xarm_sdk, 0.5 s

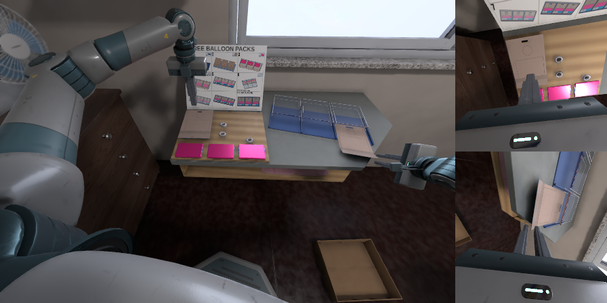R 675 -420 34, 72 3 -69, 69 4 72, 16. L 657 337 151, 0 0 -100, 26 -96 0, 0. Base. Head 18 50. Camera 129 23 544, 61 20 -77, 30 -95 0
right.set_servo_cartesian([674.8, -420.3, 34.0, 134.0, 0.3, 92.7])
right.set_gripper_position(109)
left.set_servo_cartesian([657.4, 336.7, 150.6, 179.9, 0.0, 15.3])
left.set_gripper_position(0)
base.move(0.0, 0.0, 0.0)
head.move(17.6, 49.8)

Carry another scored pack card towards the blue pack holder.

right.set_servo_cartesian([641.1, -333.7, 70.3, 133.9, 0.2, 94.5])
left.set_servo_cartesian([657.3, 336.8, 150.7, 179.8, 0.0, 15.3])
base.move(-0.1, 0.1, 0.0)
